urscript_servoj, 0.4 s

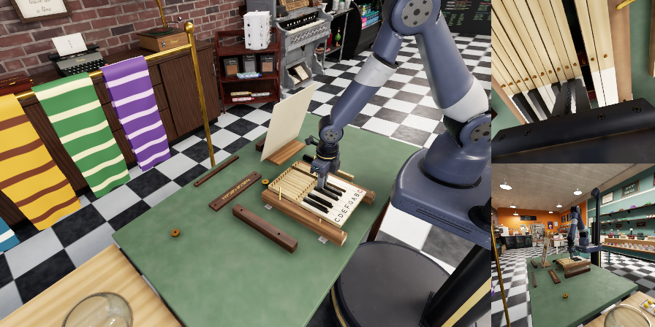R joints -32 46 107 0 27 32, 373 194 70, 0 0 -100, -1 -100 0, 10. Torso joints 575. Base. Camera 85 858 712, 56 -56 -61, -74 -67 -6
servoj([-0.5528, 0.7988, 1.8662, 0.0039, 0.4785, 0.5555])
rq_move(232)
set_torso([0.575])
set_base([0.000, 0.000, 0.0000])

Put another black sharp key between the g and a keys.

servoj([-0.5536, 0.7979, 1.8655, 0.0026, 0.4809, 0.5576])
rq_move(197)
